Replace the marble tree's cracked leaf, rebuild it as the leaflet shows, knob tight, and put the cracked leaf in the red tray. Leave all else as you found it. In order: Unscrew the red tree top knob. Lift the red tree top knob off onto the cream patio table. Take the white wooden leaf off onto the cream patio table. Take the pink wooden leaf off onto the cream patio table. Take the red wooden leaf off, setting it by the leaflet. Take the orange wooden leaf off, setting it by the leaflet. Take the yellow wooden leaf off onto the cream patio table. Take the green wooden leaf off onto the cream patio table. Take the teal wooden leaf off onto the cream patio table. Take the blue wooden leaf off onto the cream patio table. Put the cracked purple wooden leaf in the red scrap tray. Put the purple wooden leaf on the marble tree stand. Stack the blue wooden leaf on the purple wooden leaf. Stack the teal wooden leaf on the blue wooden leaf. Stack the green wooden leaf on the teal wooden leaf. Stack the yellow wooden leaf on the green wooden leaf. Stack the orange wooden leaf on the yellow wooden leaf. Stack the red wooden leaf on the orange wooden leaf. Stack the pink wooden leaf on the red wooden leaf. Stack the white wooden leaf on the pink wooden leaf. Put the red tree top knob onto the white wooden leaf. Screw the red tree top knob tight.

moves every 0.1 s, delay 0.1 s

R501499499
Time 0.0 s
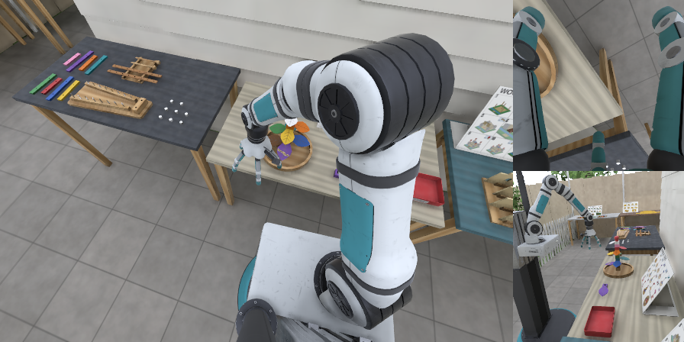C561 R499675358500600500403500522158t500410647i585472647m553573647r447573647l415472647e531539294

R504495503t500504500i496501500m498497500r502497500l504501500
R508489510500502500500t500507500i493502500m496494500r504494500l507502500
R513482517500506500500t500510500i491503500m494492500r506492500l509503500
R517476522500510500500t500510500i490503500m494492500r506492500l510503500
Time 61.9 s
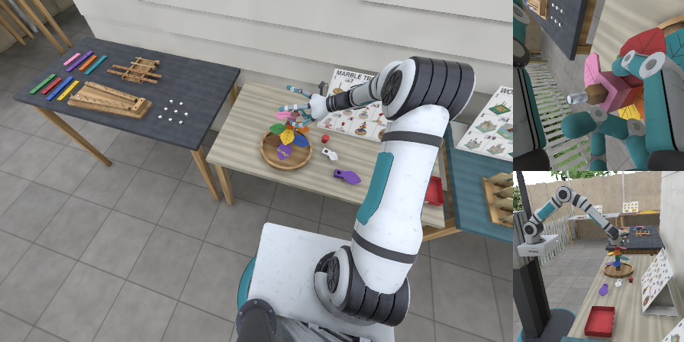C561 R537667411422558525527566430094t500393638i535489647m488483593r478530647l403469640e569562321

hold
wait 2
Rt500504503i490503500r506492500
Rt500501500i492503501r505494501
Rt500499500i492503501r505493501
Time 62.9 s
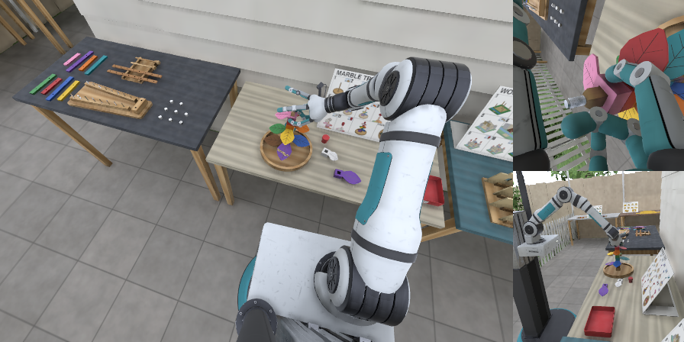C561 R536667411422558525527566430086t500393639i525492648m488483593r484521648l403469640e568562322

Rt500500499i492503496r507492496
Rt500499499i490504495r509490495
Ri488505493r510490493
Ri487507493r512489492
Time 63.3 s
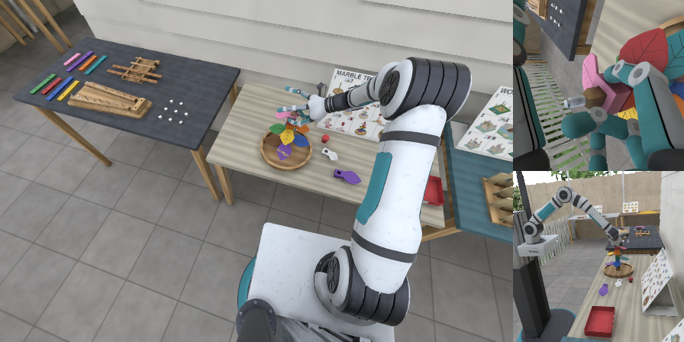C561 R536668411422558525527566430085t500394638i523491647m488483593r485519648l403469640e568562322

Ri486508492
R500497499
R501489499
R501478499
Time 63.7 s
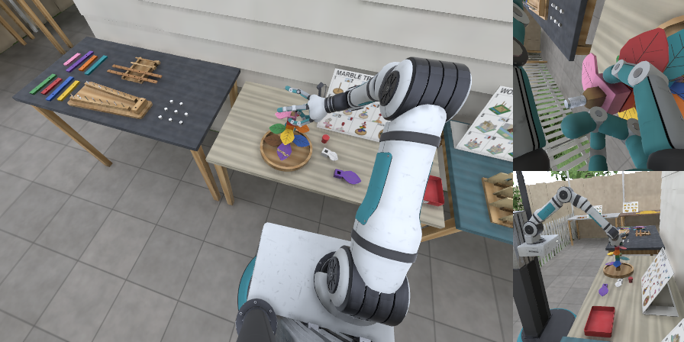C561 R536667411422558525527566430085t500394638i523491647m488483593r485519647l403469640e568562322

R501465499
R499456499
R494452499501500499500
R486455498502501497500
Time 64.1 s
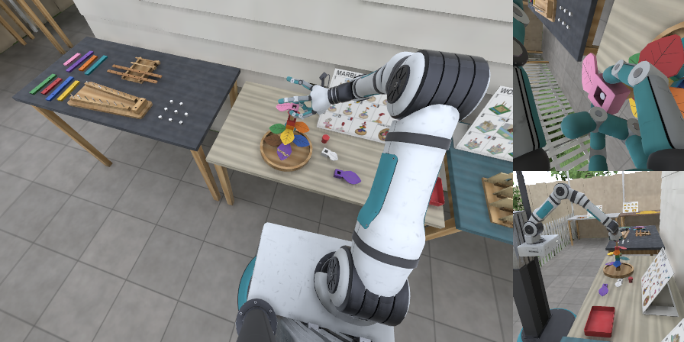C561 R536654411422558525527566430085t500394638i523491647m488483593r485519647l403469640e567555316

R469471498499505495500
R455490498495509493500
R451506498492512492500
R454514498492514492500
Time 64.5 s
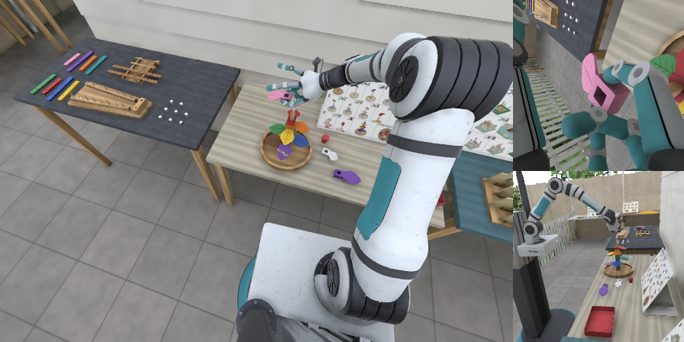C561 R524642411428564529526563427085t500394638i523491647m488483593r485519647l403468640e558546308

R457519498493516493500
R458523497494517493500
R458526497496518493500
R458529497497518494500
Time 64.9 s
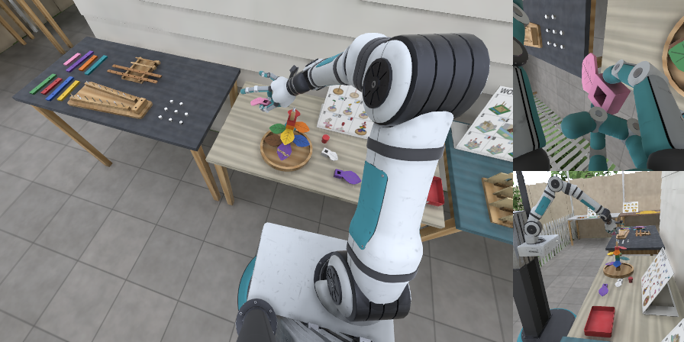C561 R505651410444575536514551415085t500394638i523491647m488483593r485519647l403468640e547544306

R459532497499518495500
R460534497500519495500
R462536497502519496500
R463538498504519498500
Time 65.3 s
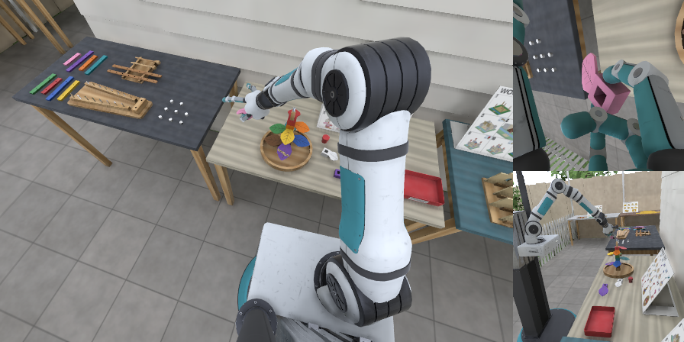C561 R487665410462580546495548413085t500394638i523491647m488483593r485519647l403468640e535548308

R467539498506518499500
R470537498507516500500
R472538497508516502500
R472541497510516503500
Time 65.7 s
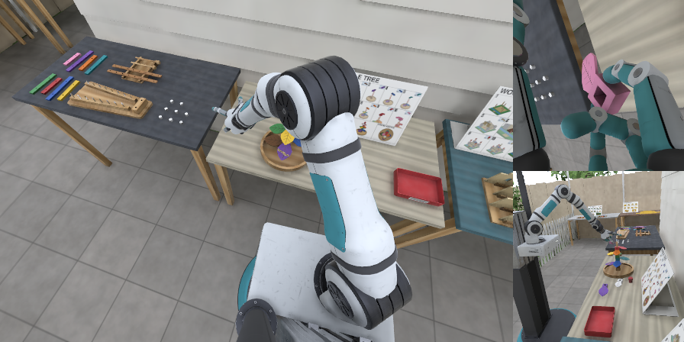C561 R473682410478577560473554420085t500394638i523491647m488483593r485519647l403468640e520558312

R475545497511515504500
R479546498513514505500
R484548498512512505500
R487550498509509505500
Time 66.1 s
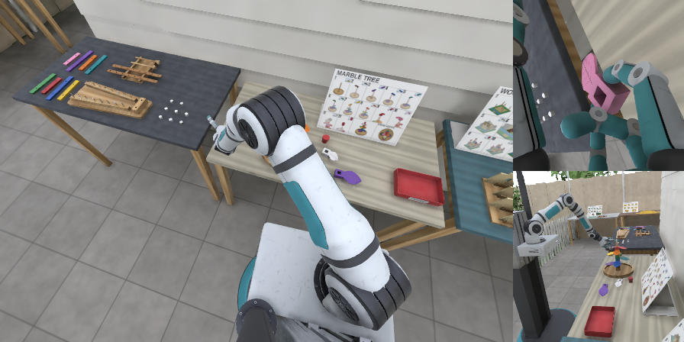C561 R462700410489565575453563438085t500394638i523491647m488483593r485519647l403468640e505576316

R493545498506505503500
R498538498503502501500
R501528499
R501519499
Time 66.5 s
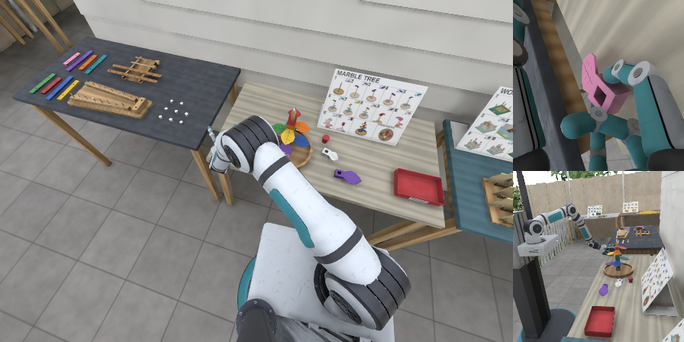C561 R459720409493557582445566449085t500394638i523491647m488483593r485519647l403468640e497595318

R501510500
hold
R501500499
hold
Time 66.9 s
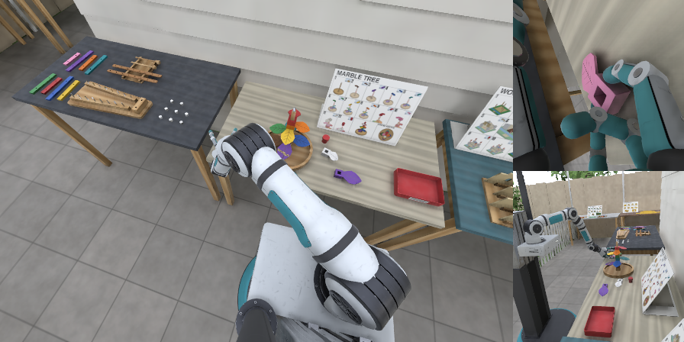C561 R458725410493557582445566449085t500394638i523491647m488483593r485519647l403468640e496601319

Rt500508505i504499500r498503500
Rt500499500i508498499r495506499
Rt500498499r495506499
Ri507497499r495507499
Rt500499499i509498500r496507500
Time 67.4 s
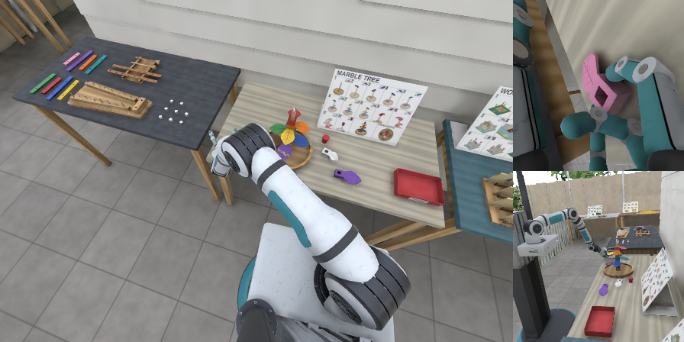C561 R458726410493557582445566449088t500394639i528490646m488483593r482523646l403468640e496601319

Ri506499501
Ri503500501r499503501
hold
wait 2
R501488499
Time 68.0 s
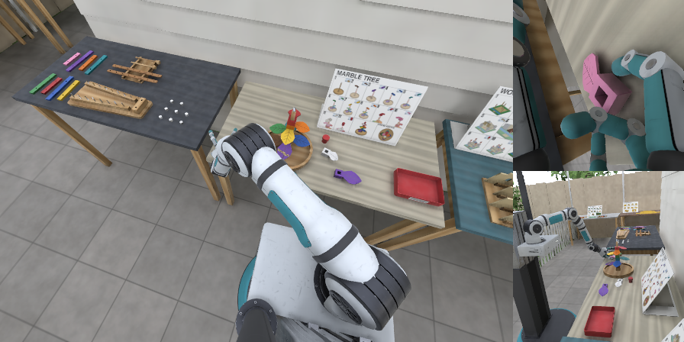C561 R458726410493557582445566449093t500394638i535488647m488483593r478530647l403468640e496601319

R502477499
R504466498500501500500
R508460497500502500500
R516455495500503500500
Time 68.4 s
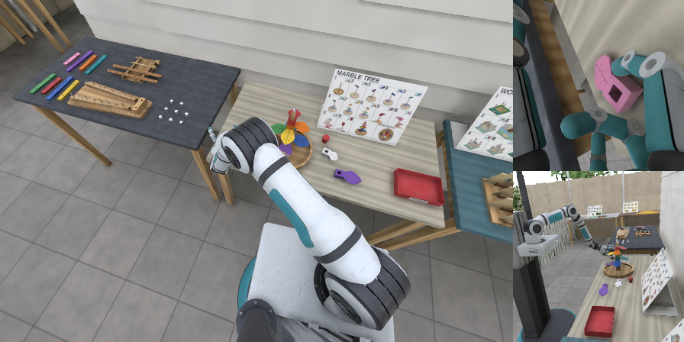C561 R459717409494557582445566449093t500394638i535488647m488483593r478530647l403468640e497593318

R525454492500505500500
R532456491500507500500
R535460490500507500500
R538463489500507500500
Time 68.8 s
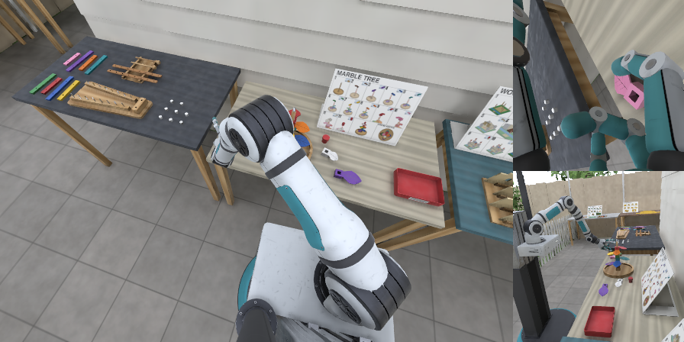C561 R469698407499557582442566453093t500393638i535488647m488483593r478530647l403468640e503575314

R541464489500507500500
R543466489500508499500
R544468490500508499500
R544470490500507500500
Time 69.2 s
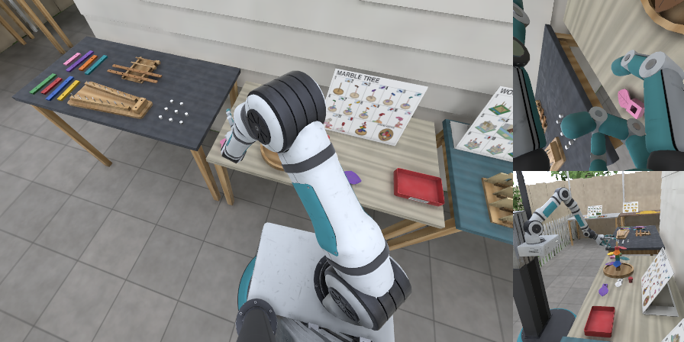C561 R486683403507558581437566459093t500393638i535488647m488483593r478530647l403468640e512559309

R546471490500507500500
R547473490500508500500
R547475491500508500500
R548477493500507499500
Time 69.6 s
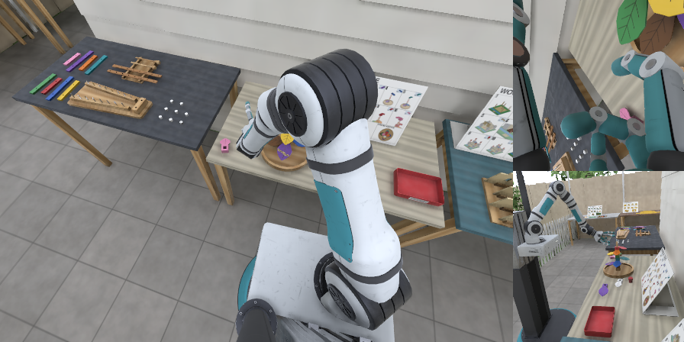C561 R505671399515558580433566465093t500393638i535488647m488483593r478530647l403468640e523548303

R548479494500507499500
R545484497500506500500
R539490501501504500500
R528497506
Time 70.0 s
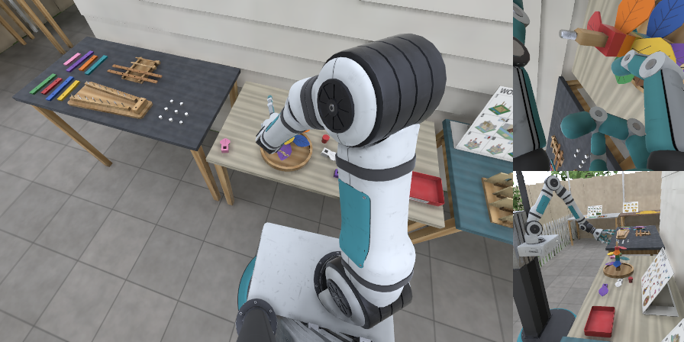C561 R525663397523558578430566472093t500393638i535488647m488483593r478530647l403468640e533540297

R517502507
R508503505
hold
hold
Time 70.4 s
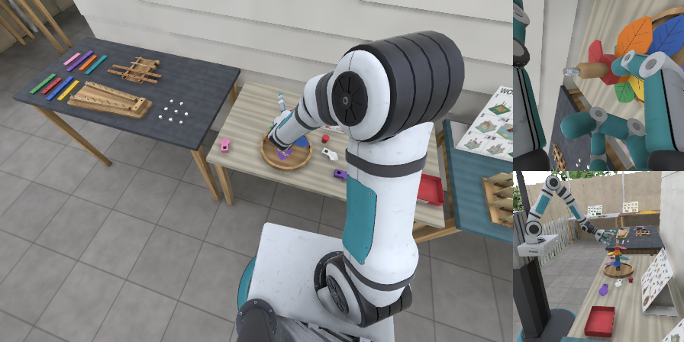C561 R534663400524557578430566473093t500393638i535488647m488483593r478530647l403468640e536541299

hold
R503503505
R505508511
R506512515
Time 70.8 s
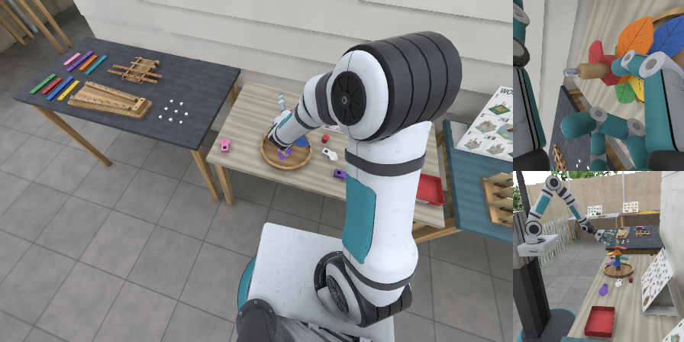C561 R534664401524557578430566473093t500393638i535488647m488483593r478530647l403468640e536541300

R506513516
R506513515500500500500
R506512513
R504510510
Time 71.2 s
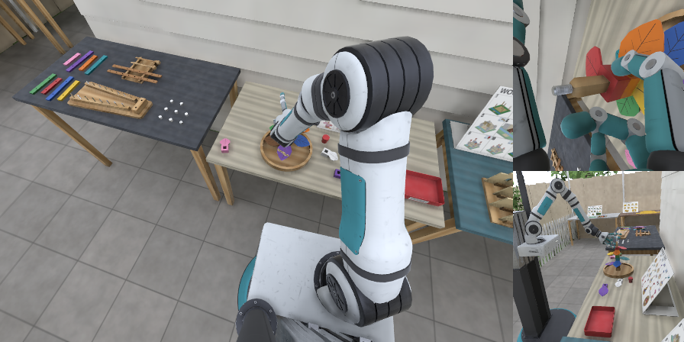C561 R536670408524557578430566473093t500393638i535488647m488483593r478530647l403468640e536547307

R503508507
R502504503
hold
hold
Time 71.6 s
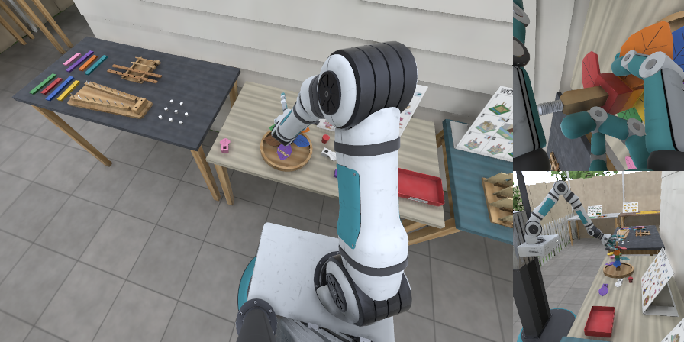C561 R538673411524557578430566473093t500393638i535488647m488483593r478530647l403468640e536550311

Rt500504502i491503500r506492499
R501499499t500499500i492503501r505493501
Rt500499500i492503501r506493501
Ri492503500r505493500
Rt500501500
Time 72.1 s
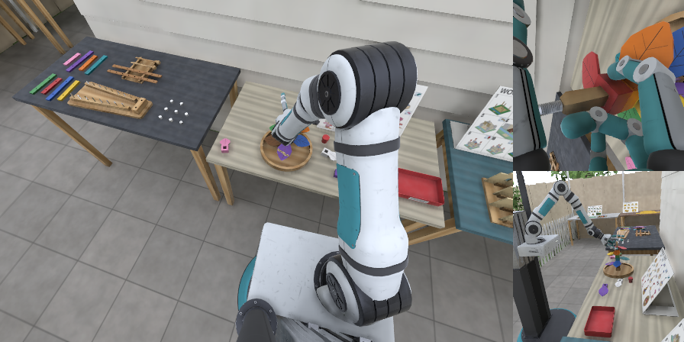C561 R538673411524557578430566473088t500393639i528491647m488483593r483524648l403468640e536550311

Ri495502499
Ri493503498r504495498
Rt500499499i491504496r506493496
Ri489505495r508492495
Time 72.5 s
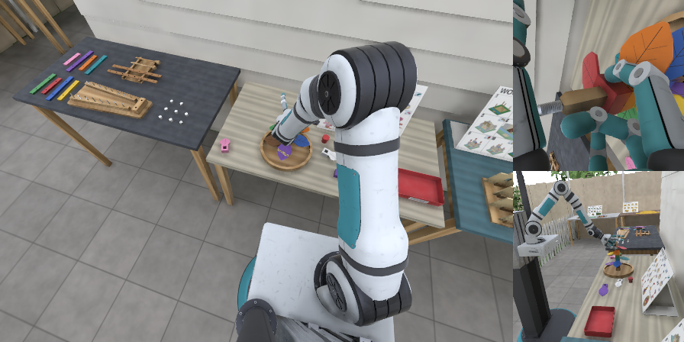C561 R538673411524557578430566473085t500394639i524492648m488483593r485520648l403468640e536550311

Ri487506494r510490494
Ri486507493r512489493
Ri485508492r513489492
R501497499
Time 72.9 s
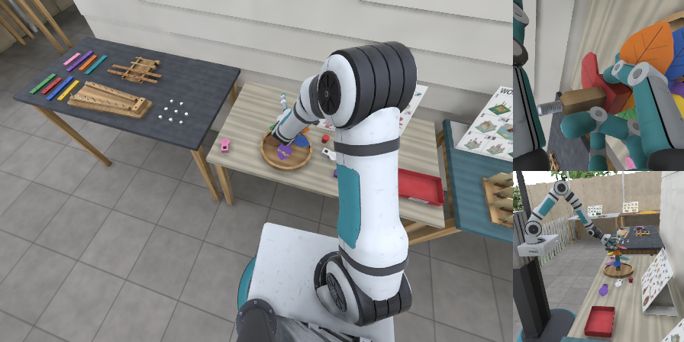C561 R538673411524557578430566473085t500393638i523492647m488483593r485519647l403468640e536550311

R501489499
R501478499
R501466499
R501458499
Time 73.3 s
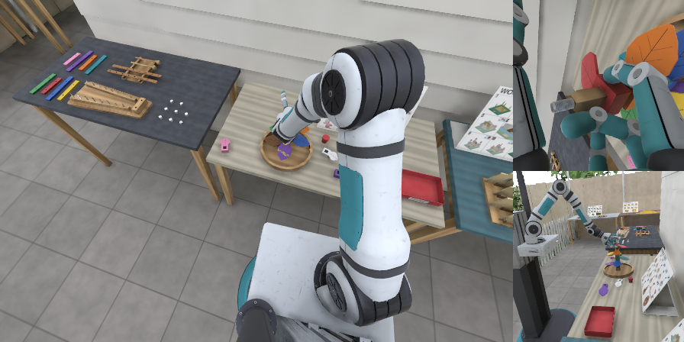C561 R538669411524557578430566473085t500393638i523491647m488483593r485519647l403468640e537548308

R501452499
R504452499
R518462500
R533477502498500500500
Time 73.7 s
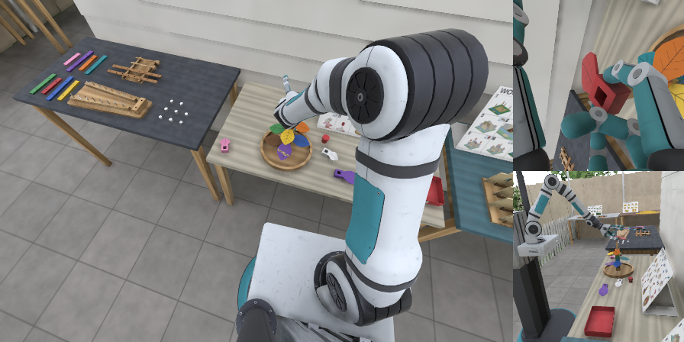C561 R538650411524557578430566473085t500393638i523491647m488483593r485519647l403468640e541538296

R544498504492497499500
R548516505487493499500
R549528505486490500500
R547531504487488501500
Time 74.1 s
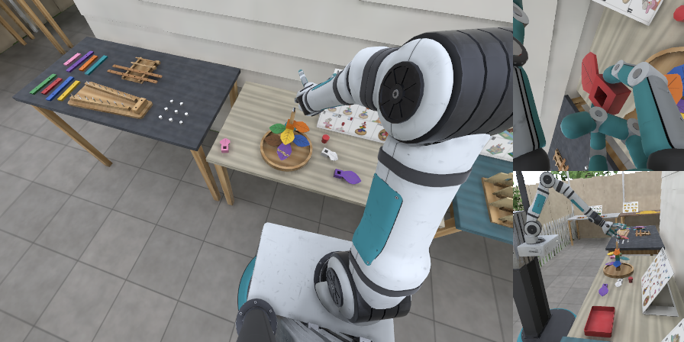C561 R555648413521565573432563463085t500393638i523491647m488483593r485519647l403468640e548537295

R545533503488486502500
R543533503490485503500
R539531503493486504500
R533527502496488504500
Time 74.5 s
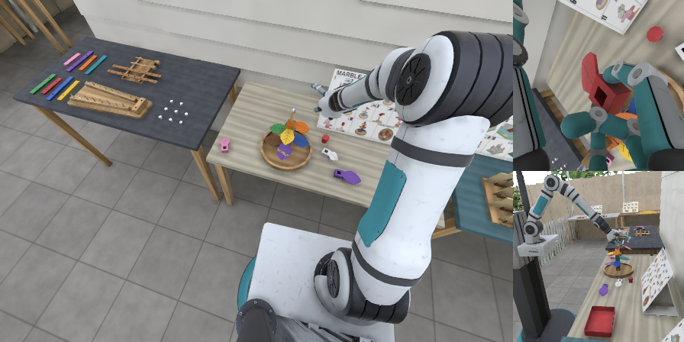C561 R574663415505578562441553439085t500393638i523491647m488483593r485519647l403468640e560543304

R531527502498488504500
R535532503499485505500
R539537504501484506500
R540539503504483507500
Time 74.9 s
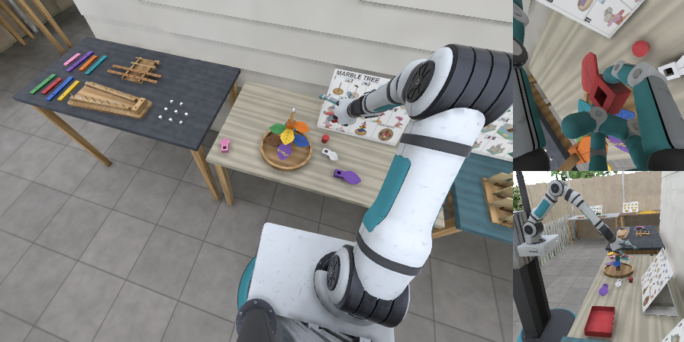C561 R587677417488581558452546426085t500393638i523491647m488483593r485519647l403468640e572553313

R537538502507483507500
R535537502509484506500
R532536502511485505500
R529536502512486503500
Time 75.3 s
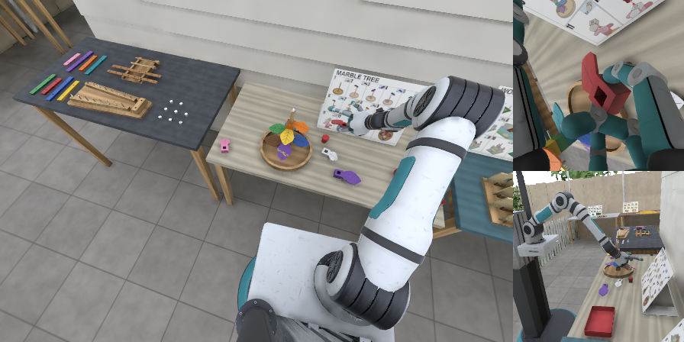C561 R602694419465574558467549419085t500393638i523491647m488483593r485519647l403468640e590573321

R527537501513488502500
R526539501513490501500
R523540501511493501500
R515537501506497500500
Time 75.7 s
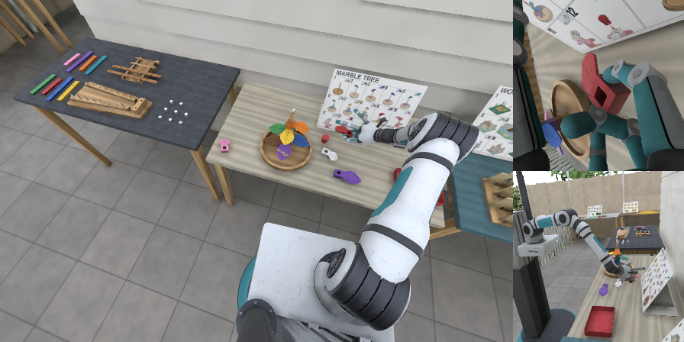C561 R614710420451561562481562424085t500393638i523491647m488483593r485519647l403468640e603599323

R506530500503500500500
R501521499
R500514499
R500507500500500499500
